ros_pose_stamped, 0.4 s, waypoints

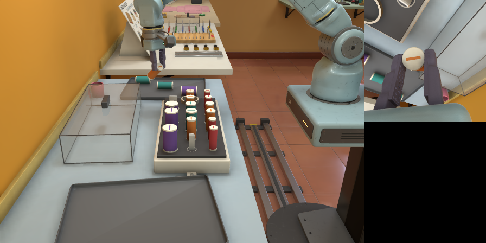R 642 27 189, -5 7 -100, 68 74 2, 24. Base. Camera 546 1113 514, 1 -90 -43, -100 -1 0
pose: {position: {x: 0.6422, y: 0.0266, z: 0.1887}, orientation: {x: -0.363, y: -0.931, z: -0.024, w: 0.034}}
gripper: {position: 0.0244}
base: {forward: 0.0000, left: 0.0000, turn_left: 0.000}

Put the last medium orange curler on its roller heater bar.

pose: {position: {x: 0.6067, y: 0.1340, z: 0.2095}, orientation: {x: -0.511, y: -0.827, z: -0.135, w: 0.192}}
gripper: {position: 0.0147}
base: {forward: 0.0001, left: 0.0005, turn_left: 0.000}
